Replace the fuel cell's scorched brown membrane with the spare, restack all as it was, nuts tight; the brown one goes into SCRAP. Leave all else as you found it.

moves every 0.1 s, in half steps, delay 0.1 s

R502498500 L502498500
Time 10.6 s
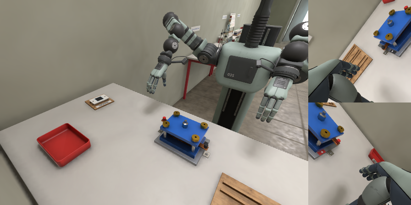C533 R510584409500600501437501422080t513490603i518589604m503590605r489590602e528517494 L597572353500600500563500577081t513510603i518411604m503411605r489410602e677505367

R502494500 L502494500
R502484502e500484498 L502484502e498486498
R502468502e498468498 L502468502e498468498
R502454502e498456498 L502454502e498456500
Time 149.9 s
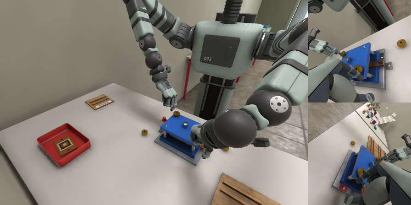C533 R522591383500600500559500419020t513516604i512560605m506537562r492534555e481490441 L538590325500600500514500401020t512484604i513440605m505464562r492466555e594512339

R547500474 L478500545
R516500463 L510498541
R490498465 L531496527
R477498475 L535498514
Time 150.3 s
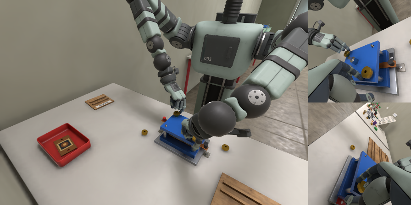C533 R529591377500600501559501420020t513516604i513561605m506537562r492534555e485489433 L535590333500600500514500401020t512484604i513438605m505464562r492466555e590511342

R483498475 L525500515
R499500470 L509502524i502505500
R507500476i498494500 L499500520
hold
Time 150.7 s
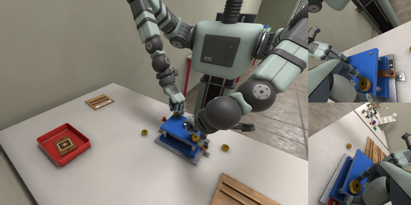C533 R528591372500600500559500420021t513516604i512563605m506537562r492534555e486490430 L539591337500600500514500401021t512484604i513437605m505464562r492466555e593506342

Ri500499500 Li500500501
hold
hold
L502500502i500500499
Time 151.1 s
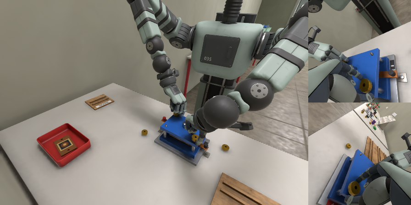C533 R528591371500600500559500419020t513516604i512562605m506537562r492534555e486490429 L538590338500600500514500401021t512484604i513438606m505464562r492466555e593505343

R500500500500486500500 L502500502500486500500
R502500502500452500500 L502500502500454500500e541490484
R502498502500422500500 L502498502500426500500
R502498500500410500500 L504498502500414500500
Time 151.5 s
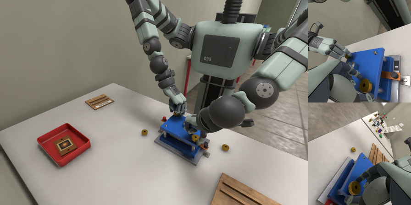C533 R528592371500600500576500435020t513516604i512562605m506537562r492534555e486491429 L538591338500600500535500406021t512484604i513438605m505464562r492466555e596504341

R502498500500422500500 L502498500500426502500
R502500502500456500500 L502498500500458502500
hold
hold
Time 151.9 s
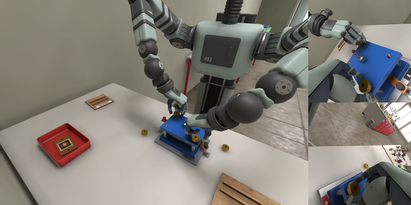C533 R528591371500600500597500474020t513516604i512562605m506537562r492534555e489492423 L539590338500600501571501430021t512484604i513438605m505464562r492466555e608499339

hold
hold
hold
L504500502
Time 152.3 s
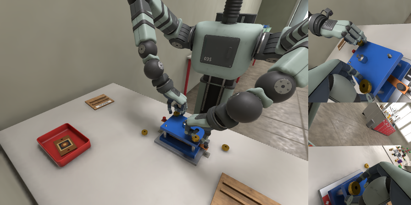C533 R528592371500600500597500474020t513516604i512562605m506537562r492534555e489492423 L538590338500600500571501429021t512484604i513438605m505464562r492466555e608499339

hold
hold
hold
Le490498504
Le480494509
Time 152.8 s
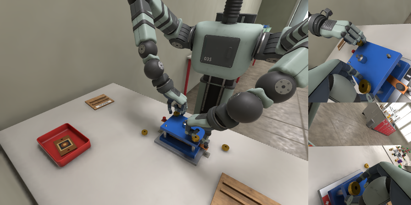C533 R528592371500600500597500474020t513516604i512562605m506537562r492534555e489492423 L539591338500600500571501429021t512484604i513438605m505464562r492466555e608499339

Le475490515
Li499499500e473492515
Rt500504500i500497500 L500498500t500497500i499502500
R502500500t500505500i500496500 L500500500498500500500t501496500i500504500
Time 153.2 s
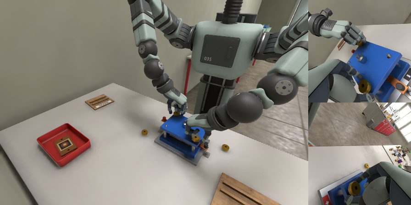C533 R528592371500600500597500474020t513516604i512562605m506537562r492534555e489492423 L539591338500600500571500429021t512484604i513438605m505464562r492466555e603497342

Rt500505500i500496500 L500500500t500496500
Rt500505500i500496500 Lt500496500i500504500
Rt500504500i500496500 Lt500497500i500503500
Rt500502500i500495500 Lt500497500i500503500
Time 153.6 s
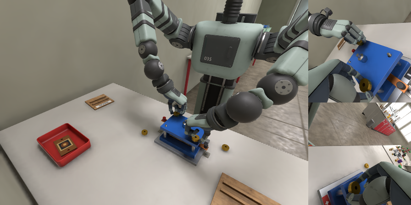C533 R528592371500600500597500474013t513521605i512558605m506537562r492534555e489492422 L538591338500600500571500429015t512480604i513441605m505464562r492466555e602497342

R500498502500522502500t500504499i501496499 L502500502500520500500t500501500i500504500
R500500502500558500500t501512497i502489497m500500498r500500498 L502500502500554500500i500501500
R500500502500580500500t502519494i503482494m500500497e478500535 L502500502500576500500t501495499i501505499r500500499
R500498502500588500500t504520493i503482493r500500497 L500500502500582498500t501490498i501508498m500500498r500500497
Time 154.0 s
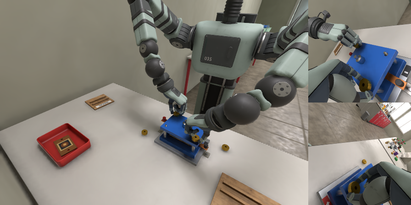C533 R528592371500600500590501456011t511522604i513556605m506537561r492534555e488492425 L539591338500600500557500418014t512480604i512443605m505464562r492466555e600499342

R500498500500588500500t505520493i502481493m500500497 L502498502500584498500t501489498i501510498m500500497
R500500500498588500500r500500498 L502498502500584500500
R500500500498588502500t508519494m500500497r500500498 L502498502500580500500t499490497i502511497m500500497r500500498
R500500500500586502500r500500498 L504498502500578500500t499488497i503514496r500500498
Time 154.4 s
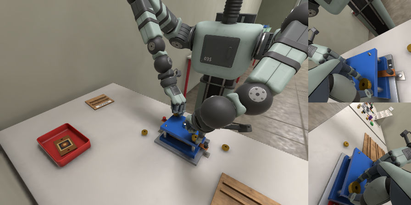C533 R528592371500600501546501411010t510524604i513556605m506537558r492534552e488489429 L538591338500600499499499400010t514477604i512444605m505464559r492466553e588508344

R500500500500580500500 L504498502500574500500t498487497m500500497r500500498
R500500500498578500500m500500498r500501498 L504498502500572498500i502515496r500500498
R502500502498576500500 L504498502500570498500t499486496i502516495m500500497r500500498
R506500500500578500500 L504498502500570500500t499484495i502518494r500499498
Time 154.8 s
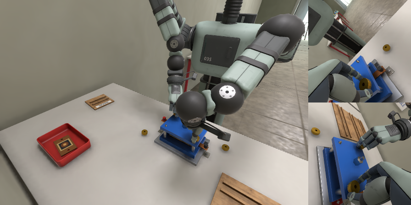C533 R527592371499600500488500401009t512524604i513555605m506537555r492534550e506481418 L538591338500600500446500416010t514476604i513444605m505464556r492466550e579514350

R506500500500582500500m500501498r500501498e614504451 L502498502500572500500t499481494i503520493r500499498
R506500500500586500500e564526455 L502498502500578500500m500499499
R508500498498586498500e528538457 L502498500500578500500m500499499r500499499e466516538
R508500498498560498500t510519494i503484495e511530470 L502496498500554498500
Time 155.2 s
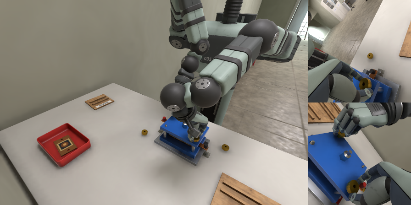C533 R527592371499600501436500423008t508525604i513553604m506538553r492536547e528481408 L538591339500600500410500456010t514476604i512444605m505464554r492465548e571517357

R510500496500526500500e505516486 L504498494500522500500
hold
Rt512517494 Lt498485494m500499499r500499499
Rt510514495i501487495 Lt498487495i503518494
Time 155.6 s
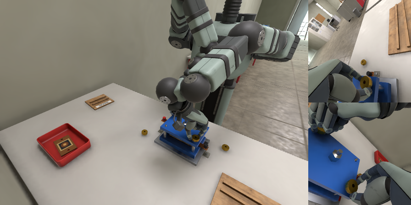C533 R527592372498600500418499443005t508527603i514552605m506538553r492536547e530485404 L538591339500600500402500480008t514474604i512444606m505463553r492465547e568518361

Rt504506499i500495499 Lt499494498i501508498m500501500
R512502493t499500500i501500500 L506500492t500500501i500499500m500501501r500501501
Rt500499500i500501500 Lt500501500
R510500494i501500500 L506496496
R508488498t503500500i501500500 L504488500t501500500i500500499
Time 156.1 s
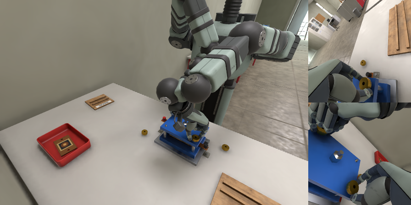C533 R527592371499600500418499443009t505525603i513555605m506538553r492536547e530485404 L538591338500600500402500480012t513476605i512441606m505463553r492465547e568518361

R506474500t504500500i501501500 L502476502t501501500i500498500
R502464502500482498500t505495500i500505499m500499502r500499502 L504466504498484500500t500506500i500494500m500500502r500500501
R498462502502458498500t506491501i499510500m500500505r500499504 L506464504500464500500t499510500i500492500m500500505r500501504
R490468500502440498500t504489501i499511500m500500505r500499504 L510468504500446500500t499511500i501493500m500500505r500502505
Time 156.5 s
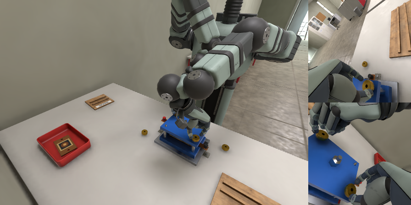C533 R528587371499600500421499439012t508522604i514556605m506537553r492535547e528481407 L539587338500600499403500475015t514478605i512439605m505463554r492465548e569515360

R480478497500432498500m500500505r500499505 L516476507500434500500t499507500m500500505r500501505
R470494497500430500500t501496500m499500505r500499505 L522488507500432500500m500500504r500500504
R464510496500432500500m499499504 L528498509500436500500m500500503
R458518494500432500500 L534506510500438500500m500500502
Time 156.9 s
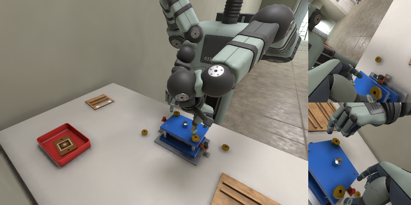C533 R524583370500600500457500410027t512512605i513567605m506537560r492534553e508479420 L541582339500600500423500436028t513488605i513432605m505463560r492466554e577508354

R456522494500434500500m500500501e386558575 L538512510500440502500r500500501
R456522494500434500500e429542559 L540518510500440502500
R454524492500428502500e446540546 L543520512500434500500
R450526490500422502500e453548530 L549522512500430500500
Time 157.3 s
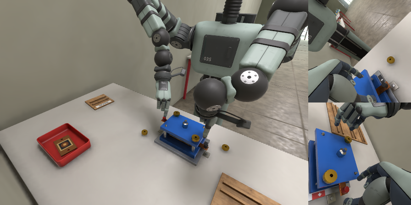C533 R514588369500600501503501400028t512511604i513567605m505537562r492534555e485489434 L548584340500600500459500409028t513489605i513432605m505463562r492466555e585501351

R446530492500418500500 L550524510500426500500
R446530492498418500500 L548524510500426500500
R452532492498418502500 L547524512500426500500
R458538494500418502500 L549526512498424502500
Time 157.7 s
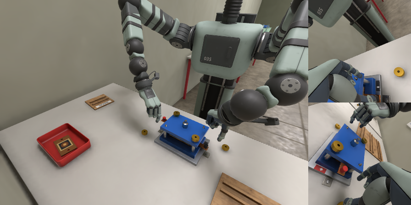C533 R503594367500600500557500418028t512511604i513567605m505537562r492534555e477498437 L558590342501600500512500401028t513489605i513432605m505463562r492466555e595493349

R472542497502420500500 L549526512498424502500
R484546497502426500500 L546526510500426500500
R492540500500446500500 L540530510500426500500
R498530500500468500500 L532534507500426500500
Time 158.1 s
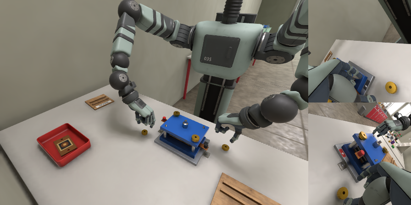C533 R495604366500600501593500463028t512511604i513567605m505537562r492534555e480507424 L568595345500600500563500422028t513489605i513432605m505463562r492466555e605488347

R500514502500486500500 L522538507500430500500
L516540505498434500500
L508534504498452500500
R502500502 L504524502498472500500
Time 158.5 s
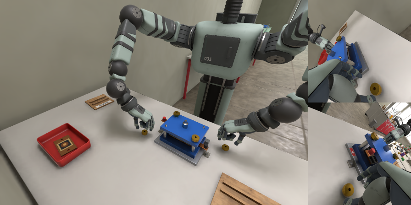C533 R495608365500600501597500477028t512511604i513567605m505537562r492534555e481510419 L573604346500600500593500464028t513489605i513432605m505463562r492466555e613490343

L500514500500488500500
hold
hold
hold
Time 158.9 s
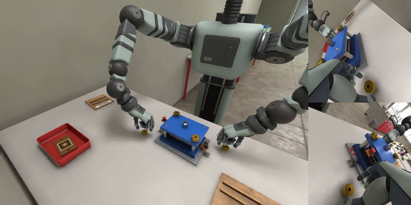C533 R495608365500600501597500477028t512511604i513567605m505537562r492534555e481511419 L574607346501600500597499477028t513489605i513432605m505463562r492466555e613493341

hold
hold
L500498502
L498498502
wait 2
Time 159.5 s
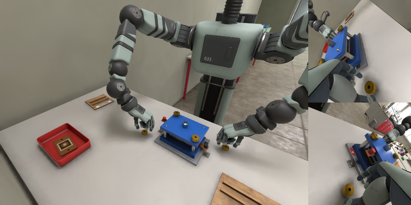C533 R495608365500600501597500477028t512511604i513567605m505537562r492534555e481510419 L573607346501600500597500477028t513489605i513432605m505463562r492466555e613493341

hold
Le522504493
Le553510484
Le571516479
Le575522479
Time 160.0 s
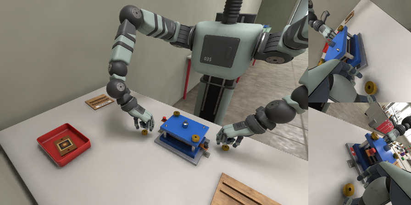C533 R495608365500600501597500477028t512511604i513567605m505537562r492534555e481511419 L573607346501600500597499477028t513489605i513432605m505463562r492466555e618494339

L502500504e575530481
Le571536485
Le567540489
Le560544491
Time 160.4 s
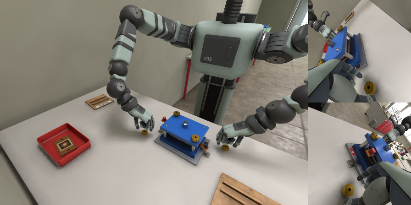C533 R495608365500600501597500477028t512511604i513567605m505537562r492534555e481511419 L573607346500600500597500477028t513489605i513432605m505463562r492466555e634500336

Le558548491
Le554550492
Rt501502500i500499500 L500500502t500498500i500501500e542550496
R500508504t501505500i500495500 L502508502t500495500i500505500e522536497
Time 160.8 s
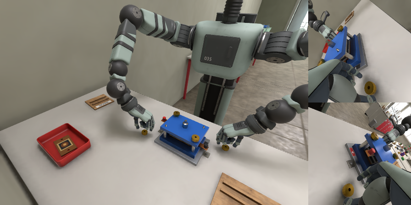C533 R495608365500600501597500477028t512511604i513567605m505537562r492534555e481510419 L573607346500600500597500477028t513489605i513432605m505463562r492466555e647510334

R498516504 L502516502t500495500e504522494
R498520504t500505500i500495500 L502520502t500495500i500505500e492514494
R500520502t500504500i500496500 L500520502t500496500i500505500
R500512502t500504500i500496500 L500512502t500496500i500505500
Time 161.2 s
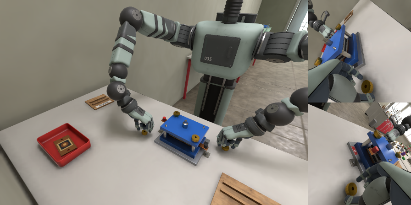C533 R495611366500600501597500477021t513516604i513563605m505537562r492534555e481512419 L574610345500600500597500477021t513484605i513437606m505463562r492466555e650515333

Rt500504500i500496500 Lt500496500i500506500
R502498502t500504500i500496500 Lt500495500i500506500
Rt500504500i500496500 Lt500495500i500506500
Rt500504500i500496500 Lt500495500i500502500
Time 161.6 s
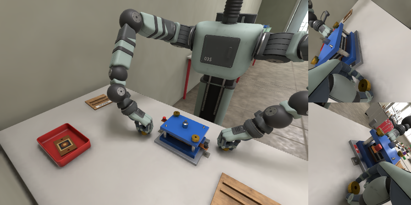C533 R495612366500600501597500477014t513521604i513558605m505537562r492534555e481514418 L573612345500600500597499477014t513479605i513443606m505463562r492466555e649516333

Rt499500500i500498500 Lt500495498i500506498
Rt500504499i500496499 L502500502t500490497i501511496m500500498r500500498
R500498502t501510497i501490497m500500497r500500498 L502498502t501486496i502516495m500500497
R500486502498498500500t502515496i502487496 L500488502500498500500i502514496r500500497
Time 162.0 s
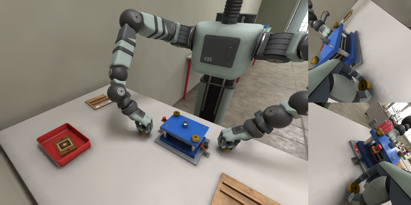C533 R495612366500600501597500477012t513522605i513557605m505537562r492534555e481514418 L574612345500600500597499477011t513478604i513445605m505463562r492466555e649516333

R502468502498494500500t501513496r500500497 L498474502500490500500t501485496m500500497
R514442497500482500500t501514496i502487496m500500497 L494456506498468500500r500500498
R529420489500470502500r500500498 L488442507498446500500m500500497r500500498
R547414480500464502500m500500497r500500498 L477438511500436500500
